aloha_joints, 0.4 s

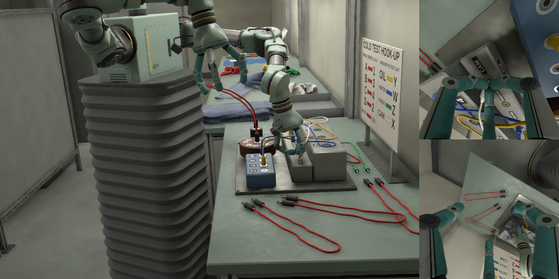R joints 127 54 -113 116 128 -99 -21, 476 -292 365, 26 -4 -97, -32 94 -13, 100, tips 0 -58 147, 50 29 147, -50 29 146. L joints 85 6 -109 77 98 -85 126, 572 9 87, 24 10 -97, -88 -39 -26, 5, tips 0 11 133, 9 -5 133, -9 -5 133. Torso joints 454. Base. Camera 971 -1270 561, -46 84 -29, 88 46 -8
[1.478, 0.103, -1.907, 1.349, 1.705, -1.483, 2.202, 0.03, 0.000, 0.011, 0.133, 0.009, -0.005, 0.133, -0.009, -0.005, 0.133, 2.221, 0.949, -1.974, 2.025, 2.241, -1.729, -0.373, 0.70, 0.000, -0.058, 0.147, 0.050, 0.029, 0.147, -0.050, 0.029, 0.146, 0.454, 0.000, 0.000, 0.000]

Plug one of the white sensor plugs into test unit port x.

[1.478, 0.111, -1.908, 1.357, 1.701, -1.482, 2.204, 0.03, 0.000, 0.010, 0.133, 0.009, -0.005, 0.133, -0.009, -0.005, 0.133, 2.221, 0.949, -1.974, 2.025, 2.241, -1.729, -0.373, 0.71, 0.000, -0.058, 0.147, 0.050, 0.029, 0.147, -0.050, 0.029, 0.146, 0.454, 0.000, 0.000, 0.000]
